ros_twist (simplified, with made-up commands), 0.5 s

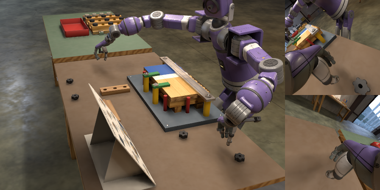R 635 -560 72, -1 1 -100, 77 -64 -1, 38, tips 15 20 124, 24 73 126, 6 73 125, -10 40 66. L 341 540 70, 0 0 -100, 28 96 0, 38, tips 15 -20 124, 24 -73 126, 6 -73 125, -10 -40 66. Base. Camera 1038 1452 847, -29 -84 -46, -94 33 0

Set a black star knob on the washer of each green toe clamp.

right_twist: {linear: {x: 0.002, y: -0.006, z: -0.002}, angular: {x: 0.00, y: 0.00, z: -0.01}}
right_gripper: {position: 0.038}
right_thumb: {thumb_x: 0.000, thumb_y: 0.000, thumb_z: 0.000}
right_index: {index_x: 0.000, index_y: 0.000, index_z: 0.000}
right_middle: {middle_x: 0.000, middle_y: 0.000, middle_z: 0.000}
right_ring: {ring_x: 0.000, ring_y: 0.000, ring_z: 0.000}
left_twist: {linear: {x: 0.000, y: 0.000, z: 0.000}, angular: {x: 0.00, y: 0.00, z: 0.00}}
left_gripper: {position: 0.038}
left_thumb: {thumb_x: 0.000, thumb_y: 0.000, thumb_z: 0.000}
left_index: {index_x: 0.000, index_y: 0.000, index_z: 0.000}
left_middle: {middle_x: 0.000, middle_y: 0.000, middle_z: 0.000}
left_ring: {ring_x: 0.000, ring_y: 0.000, ring_z: 0.000}
cmd_vel: {linear: {x: 0.000, y: 0.000}, angular: {z: 0.000}}
